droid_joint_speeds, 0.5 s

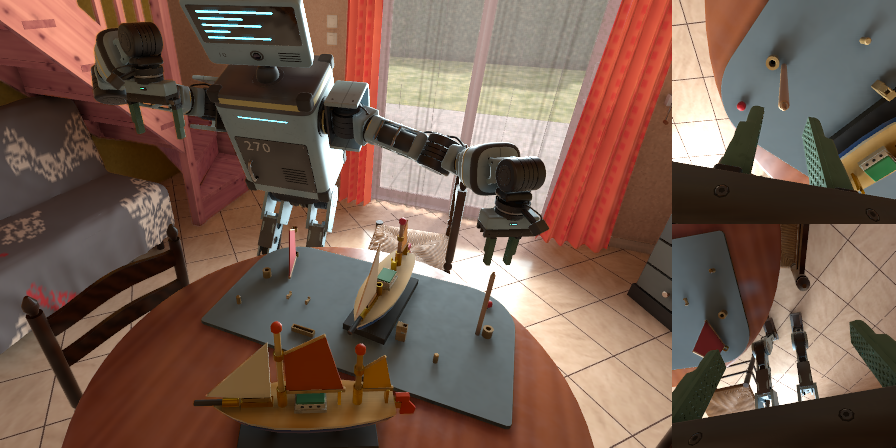R joints 134 24 -73 86 -72 115 -111, 476 -114 462, 0 0 -100, 0 -100 0, 110. L joints 94 67 -40 44 61 -106 -9, 446 726 250, 0 0 -100, 37 -93 0, 36. Torso joints 431. Base. Camera 1269 603 779, -82 -26 -51, -31 95 1

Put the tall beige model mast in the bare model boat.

[0.00, 0.00, 0.00, 0.00, 0.00, 0.00, 0.00, 0.00, -0.11, 0.01, 0.02, 0.02, 0.05, 0.07, 0.02, 0.68, 0.000, 0.000, 0.000, 0.000]
